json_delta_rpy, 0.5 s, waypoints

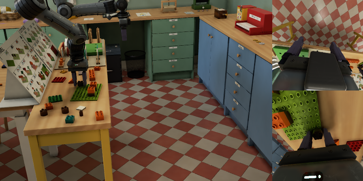R 236 -309 783, 0 0 -100, -99 12 0, 40. L 495 171 894, 0 0 -100, 0 -100 0, 94. Base. Camera 416 -1845 1389, 6 91 -40, 100 -9 -4

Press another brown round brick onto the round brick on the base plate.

{"right": {"position": {"x": -2.5, "y": -3.9, "z": 19.7}, "rotation": {"roll": -0.1, "pitch": -0.1, "yaw": 0.0}, "grip": 0.42}, "left": {"position": {"x": 0.0, "y": 0.2, "z": -0.1}}}
